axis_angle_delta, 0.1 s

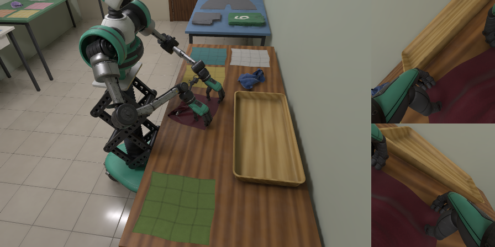R 458 -134 800, 2 0 -100, 98 -21 1, 42, tips 15 18 124, 21 75 125, 4 76 125, -13 77 122, -27 79 109. L 507 63 798, 0 0 -100, -98 20 0, 43, tips 15 -17 125, 21 -76 126, 4 -76 125, -13 -76 122, -28 -78 109. Base. Camera 566 -1150 1680, -14 74 -66, 99 16 -3

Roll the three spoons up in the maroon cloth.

right position: -0.1 0.0 -0.1; thumb: 0.0 0.0 0.0; index: 0.0 0.1 0.0; middle: 0.0 0.0 0.0; ring: 0.0 0.0 0.0; little: 0.0 0.0 0.0
left position: -0.1 -0.1 -0.1; gripper: 4.3; thumb: 0.0 0.0 0.0; index: 0.0 -0.1 0.0; middle: 0.0 0.0 0.0; ring: 0.0 -0.1 0.0; little: 0.0 -0.1 0.0
